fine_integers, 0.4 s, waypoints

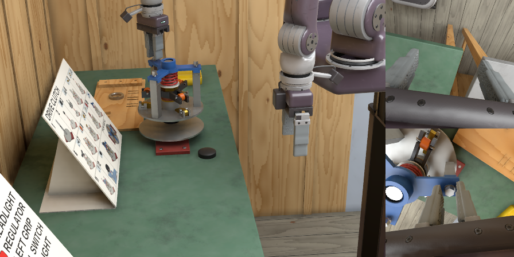R 506 -327 245, 0 0 -100, 62 -78 0, 23. L 230 329 250, 0 0 -100, 0 100 0, 94. Base. Camera 537 1544 856, -7 -90 -42, -100 9 -3
50602,-32694,24487,-29620,-10392,46,2285,23002,32937,25007,-1,-31396,-14,9400,0,0,0

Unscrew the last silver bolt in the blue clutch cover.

50658,-32619,24495,-30504,-7295,80,454,23009,32929,25009,-2,-31406,-14,9400,0,0,0
